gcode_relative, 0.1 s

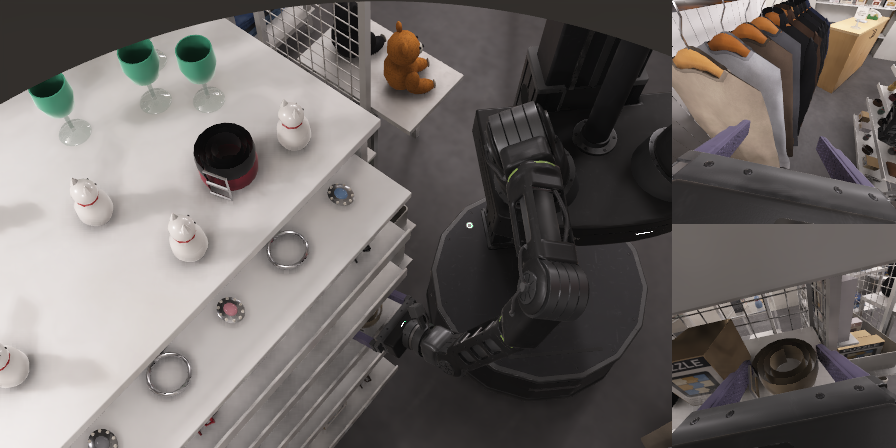R 201 -508 54, -62 -67 -40, -74 68 0, 104. L 412 210 473, 69 -37 -62, -56 -82 -14, 110. Camera 835 -550 1634, -47 0 -88, 8 100 -4

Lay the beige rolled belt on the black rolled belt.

T1 G91 G1 X16.3 Y15.5 Z7.3 A0.3 B0.3 C1.0 S80.0
